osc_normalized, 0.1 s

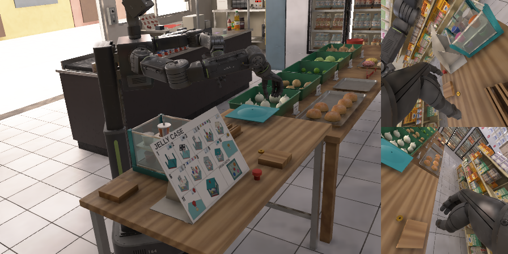R 575 -479 294, 0 0 -100, 90 43 0, 20, tips 12 23 104, 18 56 105, 4 56 106, -10 56 102, -24 57 92. L 433 -217 295, 29 -12 -95, 41 91 2, 61, tips 13 11 103, 13 -89 103, 6 -36 63, -8 -34 56, -18 -32 51. Base. Camera 74 -1883 763, 11 92 -37, 99 -14 -8

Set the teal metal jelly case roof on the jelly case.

[0.000, 0.000, 0.000, 0.000, 0.000, 0.000, 0.41, 0.001, -0.026, 0.006, -0.006, 0.036, 0.006, 0.000, -0.025, -0.019, 0.000, -0.006, -0.008, 0.000, 0.000, 0.000, 0.000, 0.000, 0.000, 0.000, 0.000, 0.000, -0.50, 0.000, 0.000, 0.000, 0.000, 0.000, 0.000, 0.000, 0.000, 0.000, 0.000, 0.000, 0.000, 0.000, 0.000, 0.000, 0.000, 0.000, 0.000]
